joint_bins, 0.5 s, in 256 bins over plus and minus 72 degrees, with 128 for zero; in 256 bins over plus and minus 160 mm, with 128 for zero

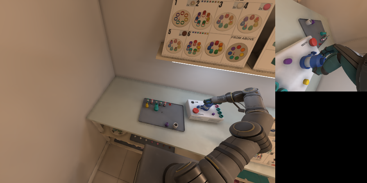R joints 47 70 40 40 4 86 -134, 562 -187 132, 33 8 -94, -17 99 2, 39, tips 12 13 104, 20 66 105, 6 64 105. Torso joints 584. Base. Head 17 49. Camera 15 181 734, 63 19 -75, 29 -96 0

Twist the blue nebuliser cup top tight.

136 119 129 149 132 110 136 68 129 144 124 127 119 126 127 123 126 128 128 128 128 128 128
